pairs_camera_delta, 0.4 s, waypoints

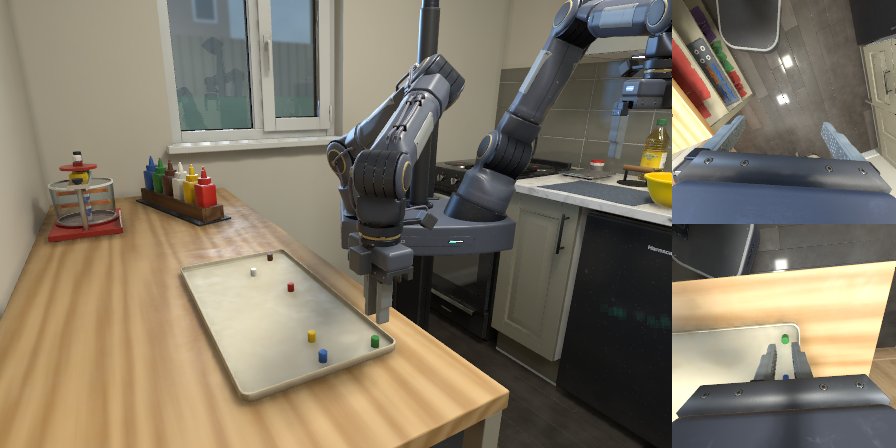R 66 141 662, 0 96 29, 49 26 -83, 21. L 555 -128 726, 0 96 30, 100 0 0, 110. Base. Camera 395, 0 -96 -29

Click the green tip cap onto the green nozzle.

R: position x=-1 y=+6 z=+1 rotation rx=+0.2 ry=-21.1 rz=-6.8 | L: position x=+0 y=+0 z=+0 | base forward=+0 left=+0 turn_left=+0.0
